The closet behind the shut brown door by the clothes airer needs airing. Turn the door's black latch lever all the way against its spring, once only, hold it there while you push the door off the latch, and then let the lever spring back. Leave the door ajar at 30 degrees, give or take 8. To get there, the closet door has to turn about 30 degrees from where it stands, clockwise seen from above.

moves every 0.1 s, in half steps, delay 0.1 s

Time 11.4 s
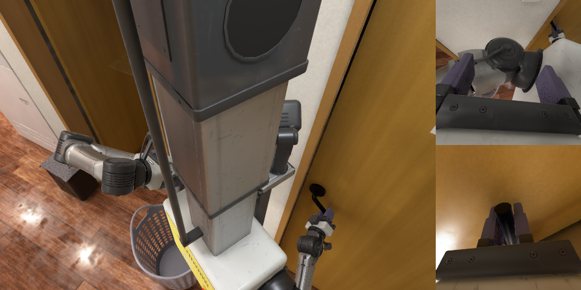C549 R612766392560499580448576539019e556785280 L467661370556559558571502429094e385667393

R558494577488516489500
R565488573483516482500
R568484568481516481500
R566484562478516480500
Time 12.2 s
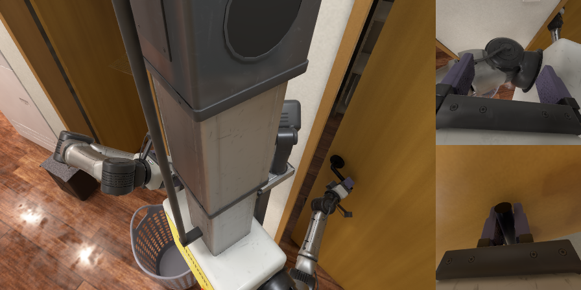C549 R642758422578499563480594526018e570772321 L467661370556559558571502429094e385667393

R554480541478512484500
R548480534478510486500
R537484528482508489500
R529486522485506493500
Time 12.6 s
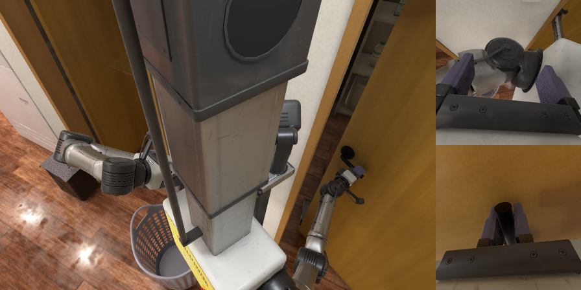C549 R655753432584500554495599509018e579760334 L467661370556559558571502429094e385667393

R519490513490504495500
R511494507492502496500
R503498503
hold
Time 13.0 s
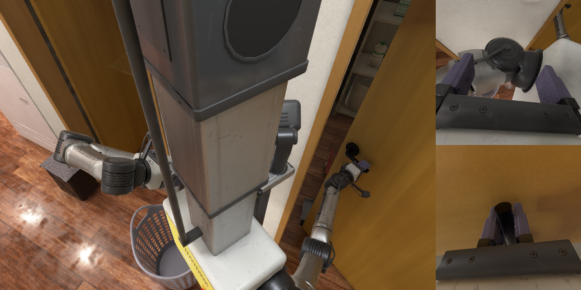C549 R660751436586500551500600500018e583753339 L466661370556559558571502429094e385667393

R500500500
hold
R500500500500500500514
hold
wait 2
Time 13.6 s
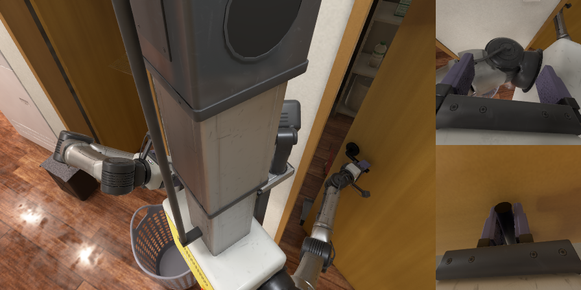C549 R660751436586500551500600500021e583753340 L466661370556559558571502429094e385667393

hold
hold
R499500498500500500540
R492500488500500500540
